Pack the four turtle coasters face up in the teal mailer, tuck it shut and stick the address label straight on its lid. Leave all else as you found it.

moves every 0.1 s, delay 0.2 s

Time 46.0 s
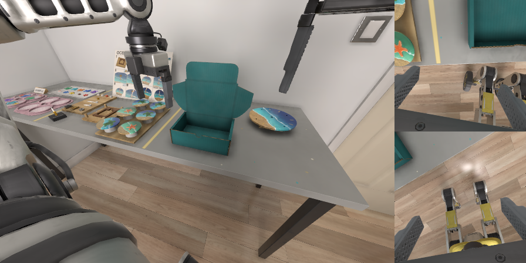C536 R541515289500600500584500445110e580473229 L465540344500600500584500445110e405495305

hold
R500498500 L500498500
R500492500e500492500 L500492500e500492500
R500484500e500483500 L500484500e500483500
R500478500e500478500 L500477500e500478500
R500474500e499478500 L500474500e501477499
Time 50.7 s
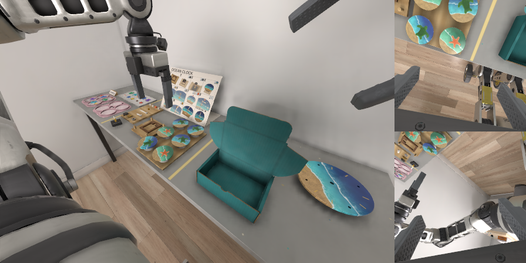C536 R528499289421557524507548412104e604487213 L465540344500600500584500445110e405495305

R514468501489518533500
R519470502488517533500
R524471502487516533500
R530474502486516534500
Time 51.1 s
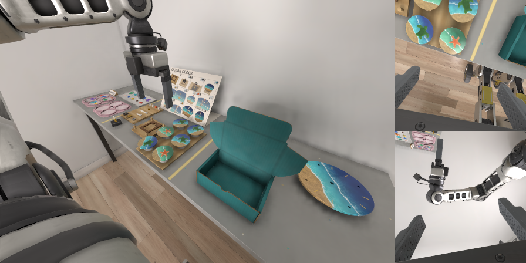C536 R535484289411514544459520411104e611497203 L465540344500600500584500445110e405495305

R533478501486515534500e508520472
R537482501486514534500
R541486501486514534500
R544491500485513534500
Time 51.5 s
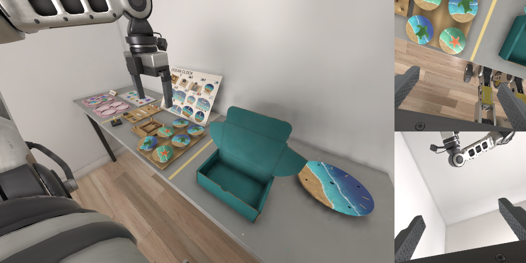C536 R551475290425482564441474424104e615506192 L465540344500600500584500445110e405495305

R545495499485512534500
R545499500486512534500
R545503502485512534500
R543505507485510535500
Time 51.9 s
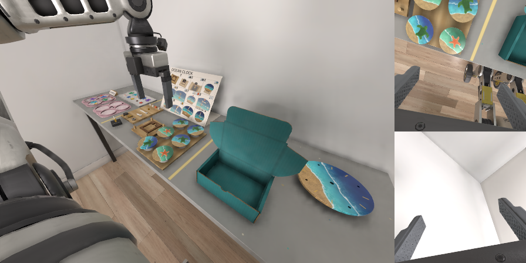C536 R568473290449467580451435442104e616516181 L465540344500600500584500445110e405495305

R539506511485509535500
R538511514484510535500
R537514512484510535500
R535520509485510535500
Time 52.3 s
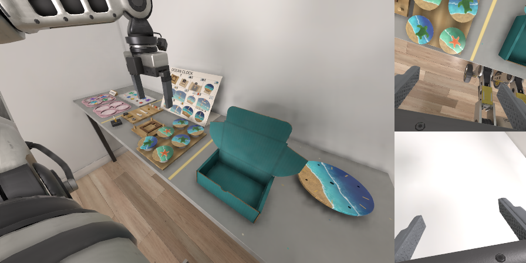C536 R588477295484471594494405470104e616521179 L465540344500600500584500445110e405495305

R533525507485511534500
R531530504485511534500
R528534501485511535500 L499502501500501500494
R525538497484513534500 L495510505500504502500
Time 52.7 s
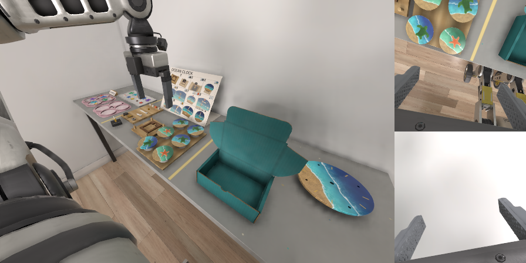C536 R600487297507489599535407487104e617523180 L465540344500600500584500445110e405495305

R521541494483514533500 L490521509500507503500
R516543490483514533500 L485531515500511504500
R512545486483515533500 L482538519501513503500
R509546481482516531500 L480539522502514501500
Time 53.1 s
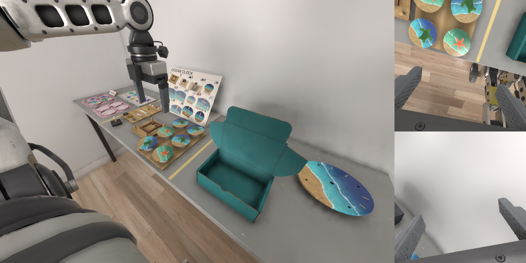C536 R610505295524522595575435496104e617523180 L461548348496600500577503437104e404499307

R504547477481517530500 L479538524502513498500
R499546471480518529500 L478537524503512495500
R495544466479519527500 L477537524505511493500
R492539462478519525500e499495500 L477535521506511490500
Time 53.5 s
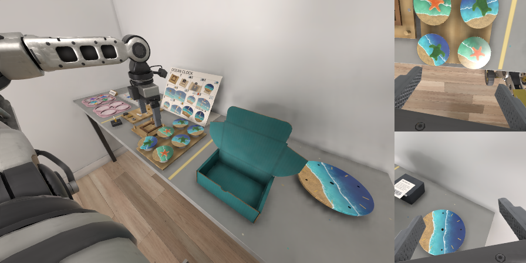C536 R611528283527563573596477484104e617523180 L450567359501600505562503421104e398513308

R489535460477519523500 L479533519506510489500e487581490
R486531455475520520500 L480535516506509487500e495583483
R485528450474520519500 L476536512507508486500e500574476
R486519455477517515500 L478531507506507487500
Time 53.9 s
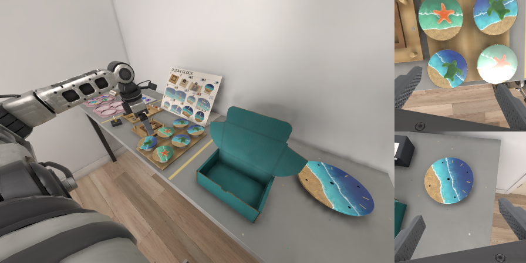C536 R606543264518591538591499459104e616522180 L441582367521597512550500413104e392545303

R489511465482512510500 L484522504505505490500
R494506480489507505500 L492512503503503494500
R498502493 L497504501
R500500499499500501500
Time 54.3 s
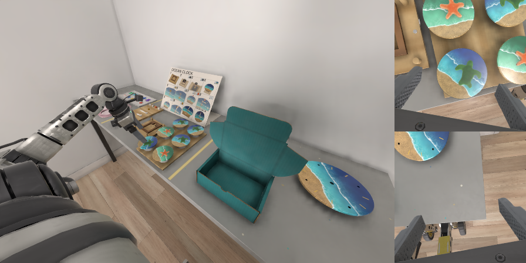C536 R602547251510598516584500445104e616522179 L435591369534593516544500410104e393562295

R500500500
L500500500
L500501500
L504508498
L508517497500499501500
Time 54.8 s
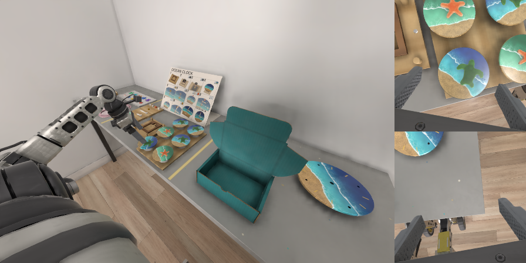C536 R602547251509598515584500445104e616522180 L435591369534593516544500410104e393562295

L509521499
L507521501
L505515502
L503508502
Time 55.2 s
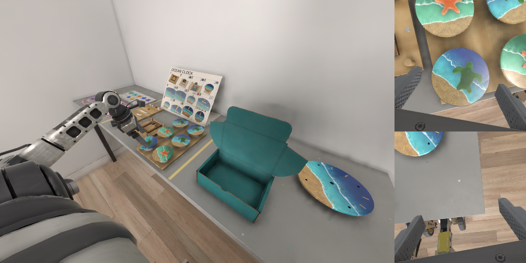C536 R602547251509598515584500445104e616522180 L438599368533593516545500410104e394565294

L501503501
hold
L500500500500500500466
hold
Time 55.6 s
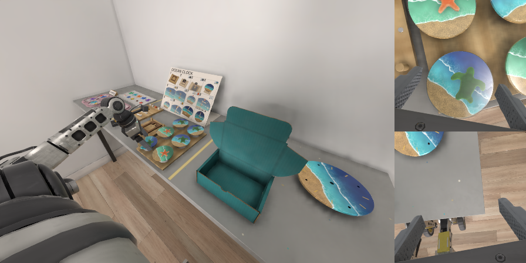C536 R602547251509598515584500445104e616522180 L439601369533593517545500411104e395565294

hold
hold
L500499500
L500490499
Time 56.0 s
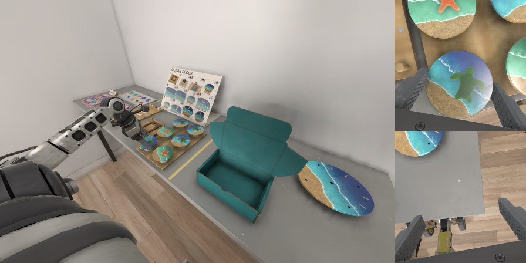C536 R602547251509598515584500445104e616522180 L439601369533593516545500411088e395565294

L502477498
L513472494500498500500
L527473489500496500500
L539482486500495500500
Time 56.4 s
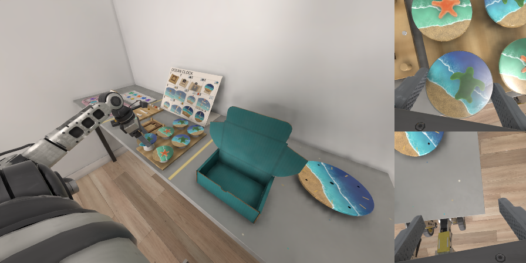C536 R602547251509598515584500445104e616522180 L442593368533593517546500411088e394563296

L546492484500495500500
L548498484500494499500
L548499484500494499500
L548499483500494499500
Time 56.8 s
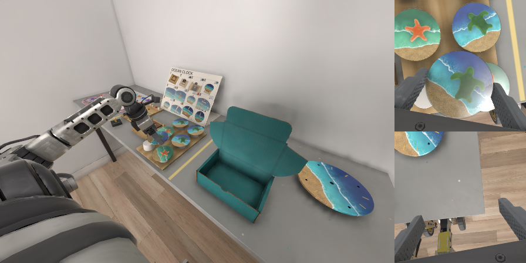C536 R602547251509598515584500445104e616522180 L460589361531593520553501415088e395559300

L548499482500494499500
L547500481500495499500
L548500480500496499500
L547499478500496500500
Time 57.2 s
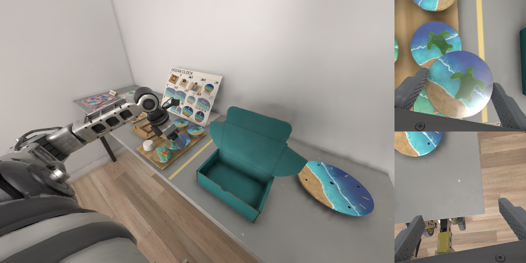C536 R602547251509598515584500445104e616522180 L481588353529593523560500420088e404560310

L546499476500496500500
L544500474500497499500
L543501473500498499500e542512513
L543501472500498500500e541503515
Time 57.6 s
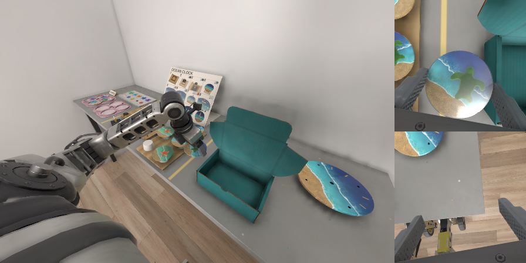C536 R602547251509598515584500445104e616522180 L503588341528593525565500424088e422570317

L543501472500498500500e540495517
L542501472e539489517
L540501472499498500500e540489514
L534501477e536491509
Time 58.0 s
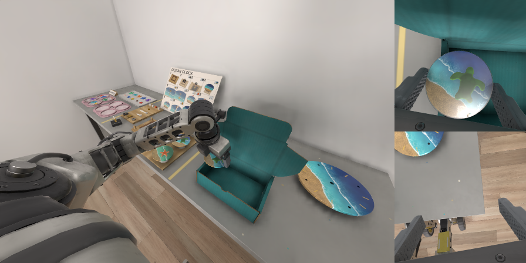C536 R602547251509598515584500445104e616522180 L520589330527593526567501426088e440569324

L525501483500499499500e527492505
L514500490e514494503
L505500496
hold
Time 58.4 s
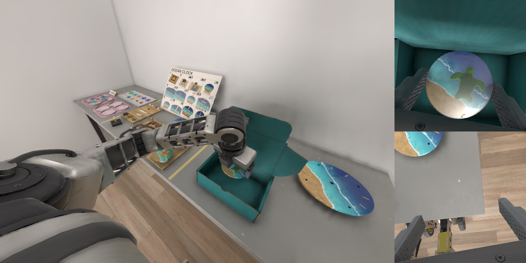C536 R602547251509598515584500445104e616522180 L531589323527593526569500427088e452566327

hold
L499510500
L499521500
L499529500
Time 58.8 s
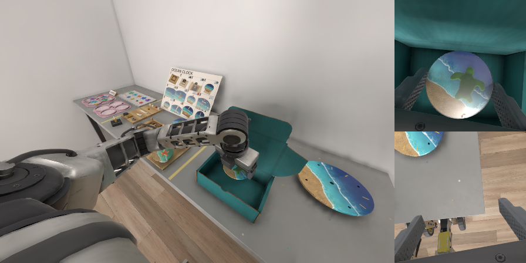C536 R602547251509598515584500445104e616522180 L531592322527593526568500427088e452566327

L499533500
L499529500
L499522499
L500516499
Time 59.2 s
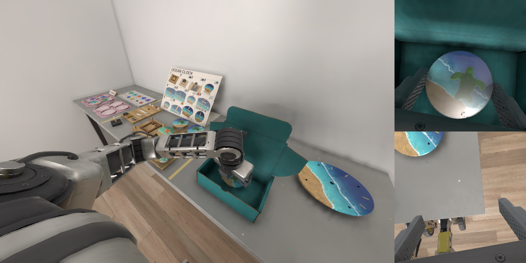C536 R602547251509598515584500445104e616522180 L531604323527593526569500427088e448572324

L500513500
L500507500
hold
hold
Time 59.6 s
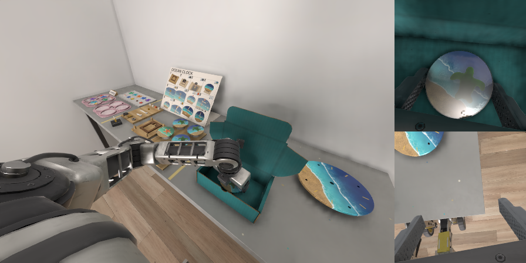C536 R602547251509598515584500445104e616522180 L531609322528593526568500427088e447574323

L500501500499500501516
hold
hold
hold
L499494500
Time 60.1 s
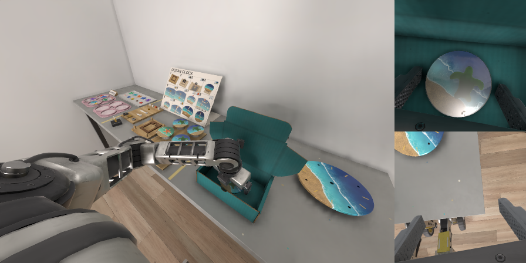C536 R602547251509598515584500445104e616522180 L531609322527593525568500427104e447573323

L499482500
L499468500
L498458499e509482511
L489458503
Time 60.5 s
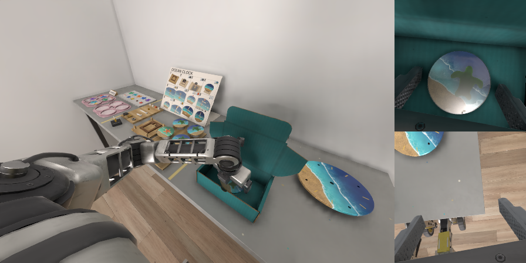C536 R602547251509598515584500445104e616522180 L531604322527593525569500427104e448571324

L475468511
L463481517
L457492521500501500500
L455499522
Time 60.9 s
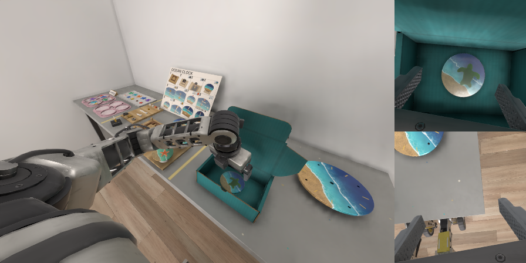C536 R602547251509598515584500445104e616522180 L521587326527593525568500427104e441563327

L455501522500501501500
L455501521500501501500
L455501521500502500500
L454501520500503500500
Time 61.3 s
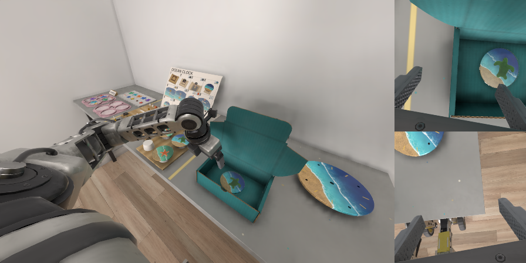C536 R602547251509598515584500445104e616522180 L501587336527593525567500426104e417556322

L453501519500504500500
L453502516500506500500
L453503513500509500500
L458503510500509500500
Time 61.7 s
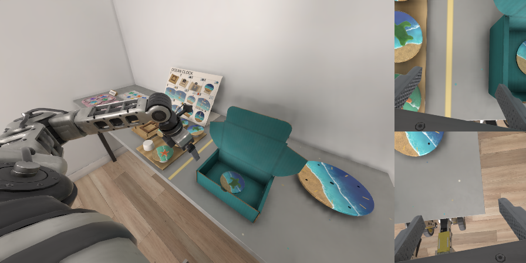C536 R602547251509598515584500445104e616522180 L483588343529593523563500422104e396538309

L467502508500508500500
L480501505500505500500
L491501502
hold
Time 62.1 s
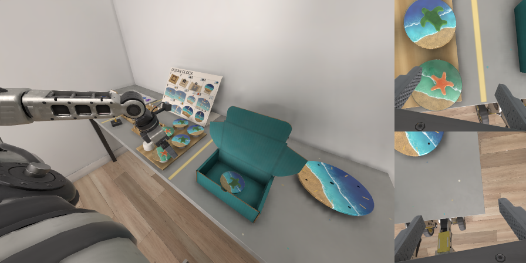C536 R602547251509598515584500445104e616522180 L467589347531593519553500415104e389522299

hold
hold
L504500509500502500500
L508500519500504500500
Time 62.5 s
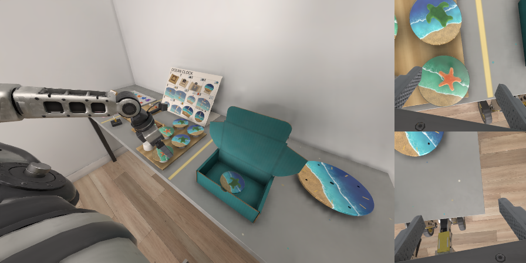C536 R602547251509598515584500445104e616522180 L466589348531593519552500415104e389521299

L511500529500506500500
L512500536501508500500
L513500538501508500500
L513500536501507500500e524533523
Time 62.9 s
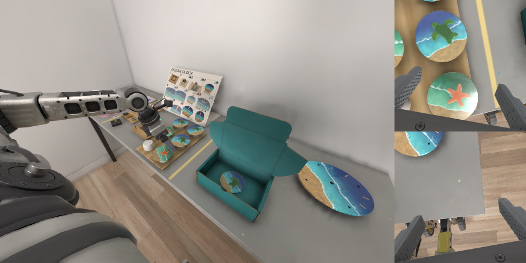C536 R602547251509598515584500445104e616522180 L471589361534593516543500410104e394534307

L511500529501506500500
L508500520500504500500
L504501510
hold
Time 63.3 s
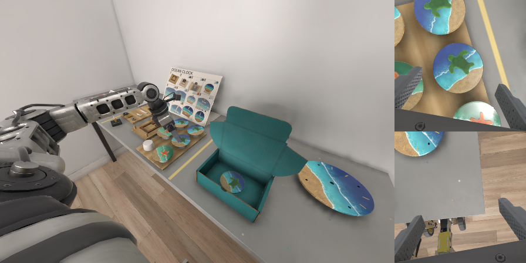C536 R602547251509598515584500445104e616522180 L474589371535593513536500407104e403546315

L500500500501500500500
hold
L500502500
L503512499
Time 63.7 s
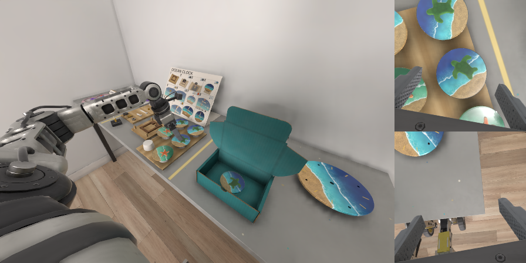C536 R602547251509598515584500445104e616522180 L475589372535593514536500407104e404546315

L506522499
L507525500
L507521502
L504514502
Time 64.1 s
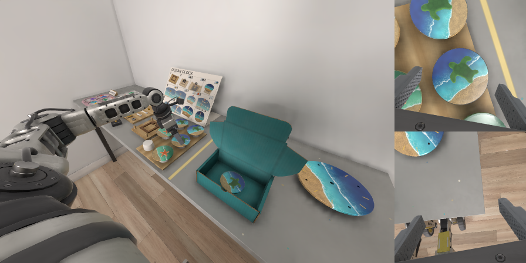C536 R602547251509598515584500445104e616522180 L477597372535593514536500407104e405549316

L503507501
hold
hold
L500500500500499500466
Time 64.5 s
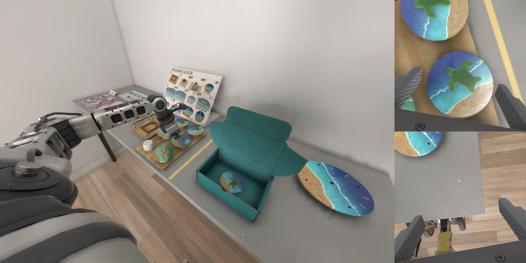C536 R602547251509598515584500445104e616522180 L478601373535593514536500407104e406551316

hold
L499500500500500500500
hold
L500497500
